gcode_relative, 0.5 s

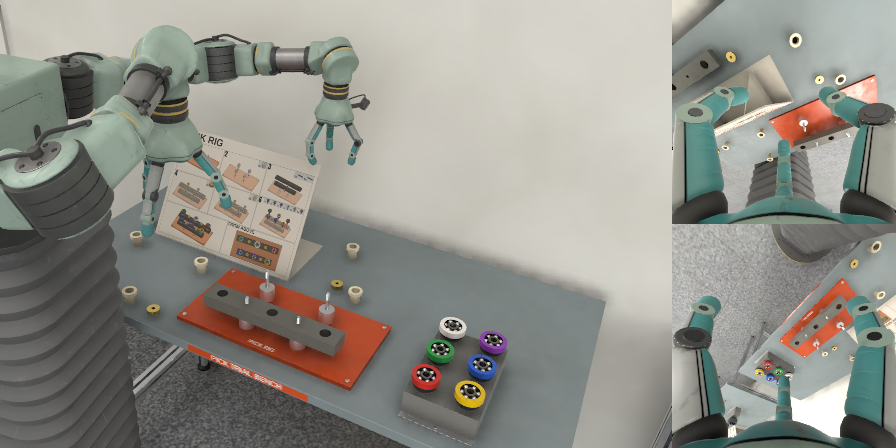R 382 15 446, 0 0 -100, 0 100 0, 142, tips 0 -82 147, 71 41 147, -71 41 147. L 482 588 304, 0 0 -100, 99 -14 0, 88, tips 0 52 147, 45 -26 146, -45 -26 147. Base. Camera 856 -789 971, -21 83 -52, 96 28 6

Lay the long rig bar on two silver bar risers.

T2 G91 G1 X-79.4 Y82.2 Z-1.8 A-0.1 B0.3 C33.9 S88.3
